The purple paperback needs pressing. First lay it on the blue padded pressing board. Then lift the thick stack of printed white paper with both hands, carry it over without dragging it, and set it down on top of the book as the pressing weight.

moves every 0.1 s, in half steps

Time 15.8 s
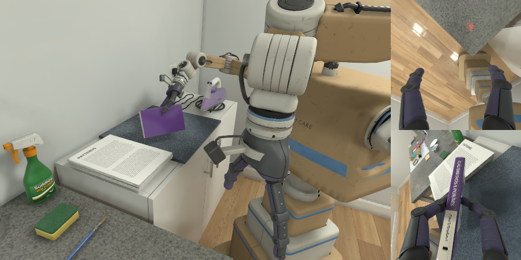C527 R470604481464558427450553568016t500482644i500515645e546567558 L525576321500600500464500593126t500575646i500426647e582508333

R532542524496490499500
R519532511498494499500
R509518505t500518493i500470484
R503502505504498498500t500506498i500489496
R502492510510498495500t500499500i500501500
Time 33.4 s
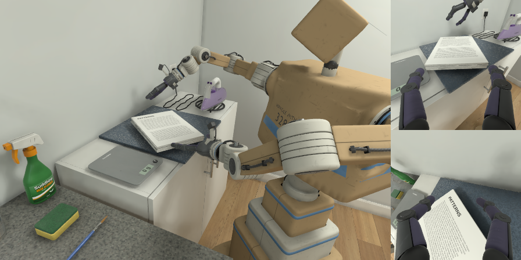C527 R450599517425561475499537593084t500449646i500550647e550565559 L501611439449526582585500553126t500575646i500426647e552557341

R501484498 L507490495
hold
L501496498
hold
hold
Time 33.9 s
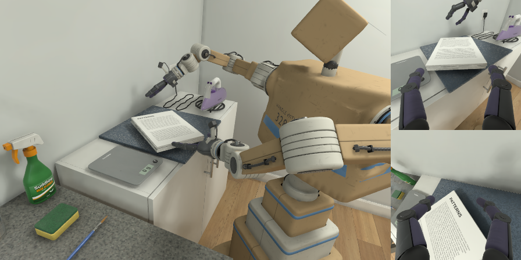C527 R450597517425561475499537593084t500449646i500550647e549565559 L502610438449526582585500553126t500575646i500426647e552556340

hold
hold
hold
hold
hold
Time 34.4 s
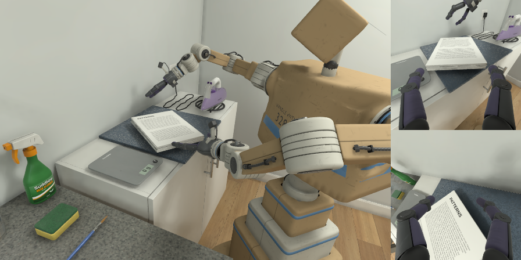C527 R450597517425561475499537593084t500449646i500550647e549565559 L502610438449526582585500553126t500575646i500426647e552556340

hold
hold
hold
hold
hold
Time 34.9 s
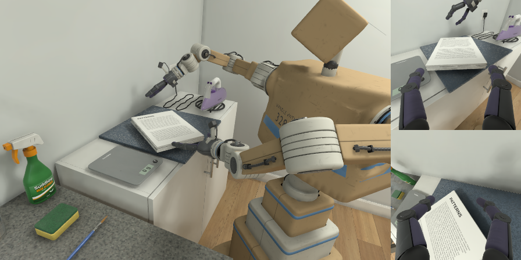C527 R450597517425561475499537593084t500449646i500550647e549565559 L502610438449526582585500553126t500575646i500426647e552556340

done
